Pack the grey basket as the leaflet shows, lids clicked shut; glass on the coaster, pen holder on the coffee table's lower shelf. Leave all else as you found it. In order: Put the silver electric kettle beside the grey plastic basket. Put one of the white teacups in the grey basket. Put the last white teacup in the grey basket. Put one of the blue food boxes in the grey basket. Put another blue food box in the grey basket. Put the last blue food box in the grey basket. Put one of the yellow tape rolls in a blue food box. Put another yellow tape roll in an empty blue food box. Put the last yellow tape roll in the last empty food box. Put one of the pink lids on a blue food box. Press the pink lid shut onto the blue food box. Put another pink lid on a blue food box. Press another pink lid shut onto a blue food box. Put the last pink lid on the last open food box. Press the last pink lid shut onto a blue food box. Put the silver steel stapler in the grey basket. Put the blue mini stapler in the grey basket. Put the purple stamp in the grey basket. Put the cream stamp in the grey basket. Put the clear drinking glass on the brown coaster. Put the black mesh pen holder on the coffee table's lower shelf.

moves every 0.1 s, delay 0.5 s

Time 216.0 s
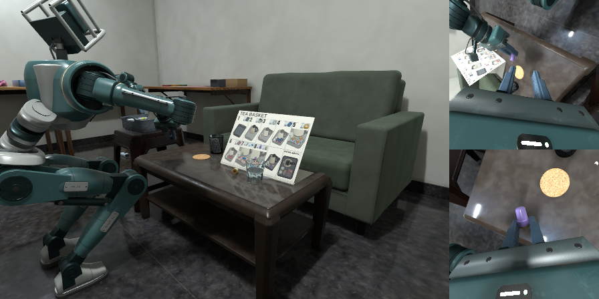C516 R431575566507585553599500487022e462530471 L395541584551574456443567547035e295516627

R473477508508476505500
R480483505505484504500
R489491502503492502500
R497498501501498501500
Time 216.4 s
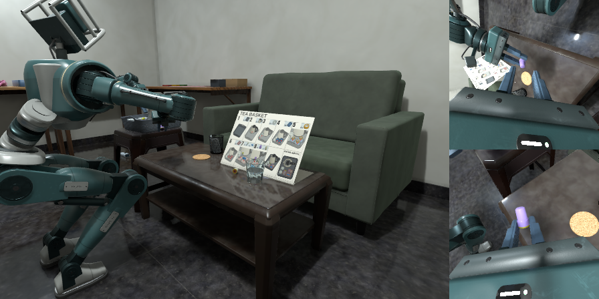C516 R417564571468571563589501545022e463526467 L398540581550571450450571549035e300518627

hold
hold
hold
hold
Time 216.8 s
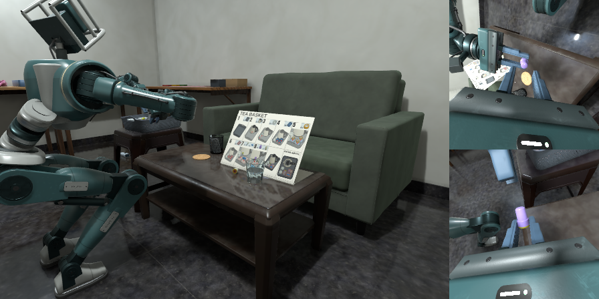C516 R406555574444562556571500571022e463527473 L398540581550571450449571549035e300518627

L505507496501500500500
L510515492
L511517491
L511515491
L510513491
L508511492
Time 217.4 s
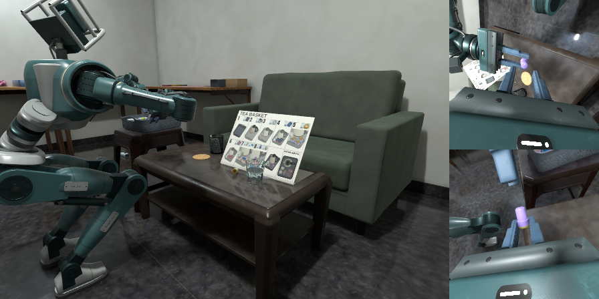C516 R406555574444561556570500571022e463527474 L398540581550571450449571549035e300518627

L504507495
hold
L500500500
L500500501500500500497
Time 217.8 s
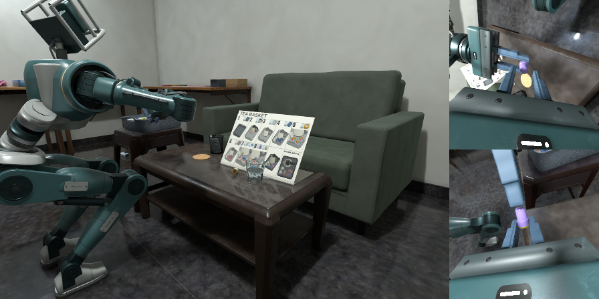C516 R406555574444561556570500571022e463527474 L403547578550571450449570550035e305520627

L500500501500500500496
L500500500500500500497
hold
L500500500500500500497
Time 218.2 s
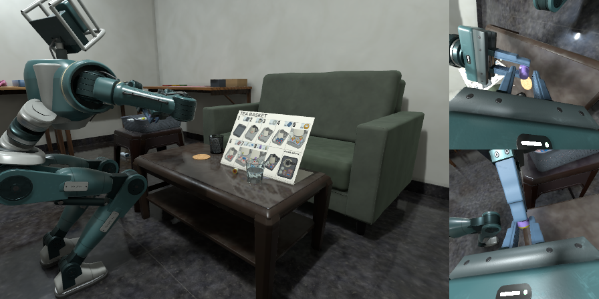C516 R406555574444561556570500571022e463527474 L405550575550571450449570550035e307522626

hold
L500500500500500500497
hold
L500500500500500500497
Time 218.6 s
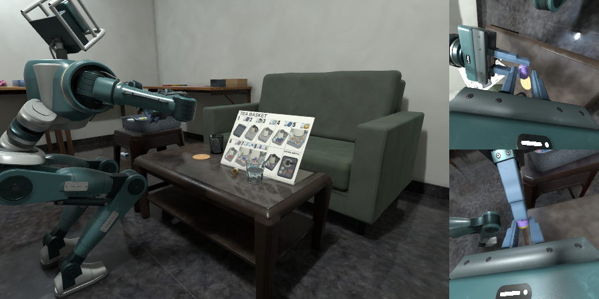C516 R406555574444561556570500571022e463527474 L405550575550571450449570550029e307522626

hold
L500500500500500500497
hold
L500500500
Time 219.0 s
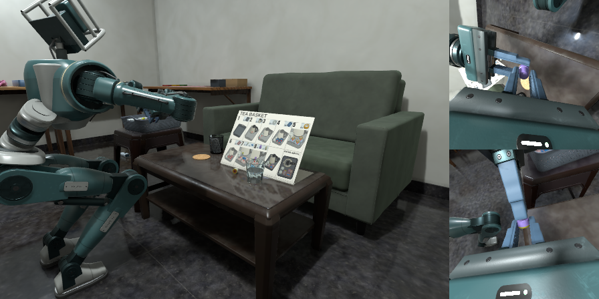C516 R406555574444561556570500571022e463527474 L405550575550571450449570550023e307522626

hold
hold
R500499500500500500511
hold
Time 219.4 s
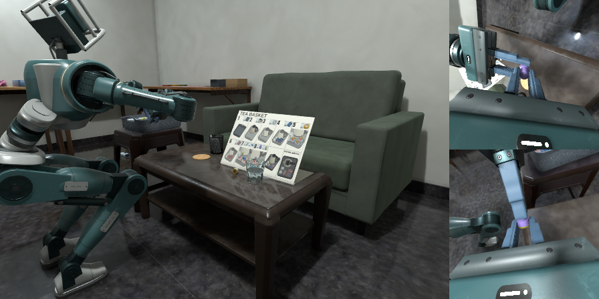C516 R406555574444561556570500571022e463527474 L405550575550571450449570550018e307522626

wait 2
R503497497
R509491491
R515486486500500500503
R520484483
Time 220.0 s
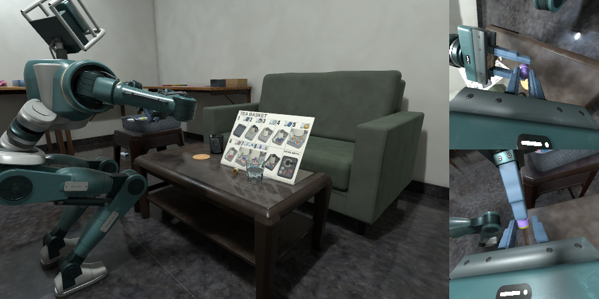C516 R406555574444561556570500571033e463527474 L405550575550571450449570550018e307522626

R529493481498503498500
R540510481495507496500
R549523480493511494500e498490470 L499500506501500500500
R554528479490514492500e497491474 L496499517502499501500
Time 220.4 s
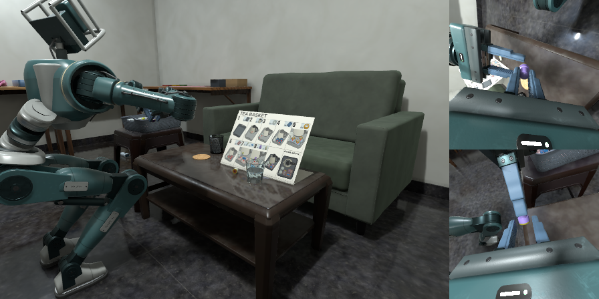C516 R409552572444561556570500571033e463526471 L405550575550571450449570550018e307522626

R556528478488517492500e497492478 L492498531504498504500
R556529477487518492500 L488499545506497506500
R556529477485519492500 L486499555507495508500
R555528477483521493500 L484498561509494510500e491484501
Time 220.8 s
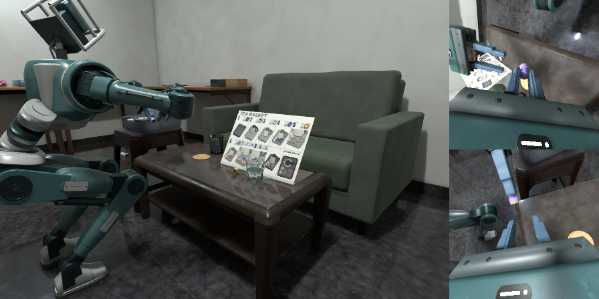C516 R423552563451566556575500566036e463523460 L405550576550571450449570550018e307522626

R556528475483521494500 L483499563511493513500e496483501
R556528475483521495500 L483499564511492514500e500485501
R555528475482521497500 L483500564511492515500e505487501
R553527475482520498500 L482501565511492515500e511486502
